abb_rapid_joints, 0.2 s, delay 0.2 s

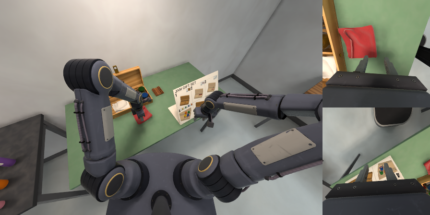R joints 41 19 45 126 -51 45 39, 372 -241 192, 12 0 -99, 0 100 0, 45. L joints -23 46 -21 108 -9 31 132, 440 149 101, 0 0 -100, -89 -45 0, 48. Torso joints 586. Base. Head 0 55. Camera 45 -1 789, 57 0 -82, 0 -100 0
T_ROB_R: MoveAbsJ [40.9,19.3,44.6,126.1,-51.2,44.9,38.7], vmax, fine, tool0;
T_ROB_R: g_MoveTo 45.4;
T_ROB_L: MoveAbsJ [-23.0,45.6,-21.2,108.1,-9.0,31.4,132.0], vmax, fine, tool0;
T_ROB_L: g_MoveTo 47.6;
Set_torso [585.8];
Set_base [0.0,0.0,0.0];
Set_head [-0.1,55.1];

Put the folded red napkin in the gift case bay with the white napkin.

T_ROB_L: MoveAbsJ [-24.6,55.4,-23.6,103.9,-5.0,25.7,139.9], vmax, fine, tool0;
